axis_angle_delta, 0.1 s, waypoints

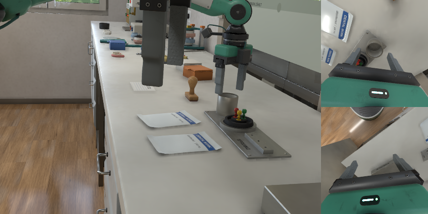R 531 14 1154, 0 0 -100, 0 100 0, 110. L 593 626 984, 0 -1 -100, 59 81 0, 82. Camera 615 -397 1234, -20 93 -30, 97 23 6

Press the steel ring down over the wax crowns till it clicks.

right position: 0.0 0.0 0.0; rotation: 0.63 -0.78 0.02 0.1
left position: -0.1 0.1 -1.5
